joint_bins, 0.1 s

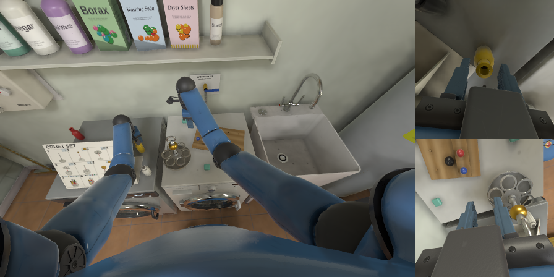R joints -25 47 64 0 -111 123, 625 36 287, 0 -1 -100, -99 15 0, 30. L joints 15 36 51 -3 -78 15, 653 384 110, 15 9 -98, 51 -86 0, 48. Torso joints 839. Base. Camera 102 -6 903, 56 -5 -83, -8 -100 0

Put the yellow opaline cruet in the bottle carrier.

128 128 128 128 128 128 83 128 129 126 128 130 128 21 128 128 128 128
